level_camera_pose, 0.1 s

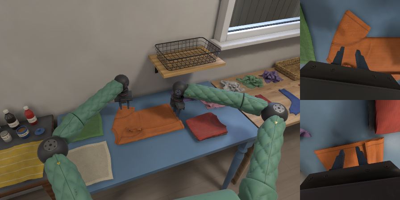R 162 886 940, -2 100 6, 33 7 -94, 35. L -174 843 950, -1 100 8, 99 0 12, 35. Base. Camera 1714, -1 64 77, 100 1 0
R540722485498600506533507406035 L457711487499600508599500512035 B500500500

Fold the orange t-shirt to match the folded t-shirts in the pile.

R540722487 L456711490499600507600501500035
